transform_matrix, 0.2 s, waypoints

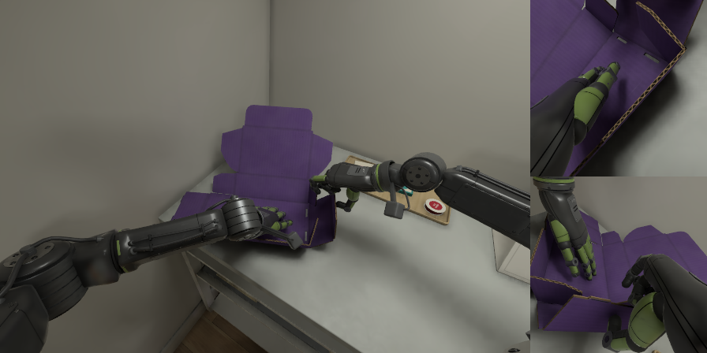R 453 -278 100, 21 18 -96, 68 68 28, 26, tips 16 19 106, 16 77 107, 6 44 74, -10 40 66, -22 39 60. L 436 -115 -1, -6 7 -100, -77 63 9, 30, tips 56 -104 74, 27 -143 97, 1 -153 102, -18 -145 98, -40 -123 85. Base. Head -15 44. Camera 98 -22 572, 70 -19 -69, -26 -96 0
right matrix: -0.699 0.684 0.209 0.453 0.715 0.676 0.180 -0.278 -0.018 0.275 -0.961 0.100; gripper: 0.026; thumb: 0.016 0.019 0.106; index: 0.016 0.077 0.107; middle: 0.006 0.044 0.074; ring: -0.010 0.040 0.066; little: -0.022 0.039 0.060
left matrix: -0.631 -0.773 -0.060 0.436 -0.775 0.628 0.068 -0.115 -0.015 0.089 -0.996 -0.001; gripper: 0.030; thumb: 0.056 -0.104 0.074; index: 0.027 -0.143 0.097; middle: 0.001 -0.153 0.102; ring: -0.018 -0.145 0.098; little: -0.040 -0.123 0.085
base: 0.000 0.000 0.000
head: -0.266 0.761

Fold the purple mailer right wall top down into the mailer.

right matrix: -0.715 0.668 0.207 0.450 0.699 0.690 0.188 -0.288 -0.017 0.279 -0.960 0.092; gripper: 0.028; thumb: 0.017 0.016 0.106; middle: 0.006 0.043 0.073; ring: -0.010 0.040 0.065; little: -0.021 0.038 0.060
left matrix: -0.669 -0.729 -0.143 0.425 -0.743 0.656 0.128 -0.115 0.000 0.192 -0.981 -0.016; gripper: 0.014; thumb: 0.055 -0.104 0.074; middle: 0.022 -0.128 0.121; ring: -0.018 -0.145 0.097; little: -0.040 -0.123 0.086
head: -0.264 0.761
